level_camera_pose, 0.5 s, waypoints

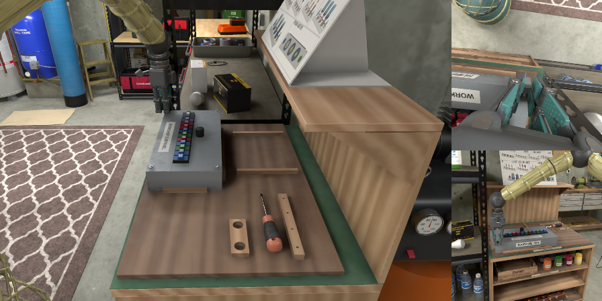R -220 461 1101, 0 100 0, 15 0 99, 16. Camera 558, 0 50 86, 100 -1 0
R445615525500600500515500599016

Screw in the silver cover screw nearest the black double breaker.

R446615523500600499458501591016
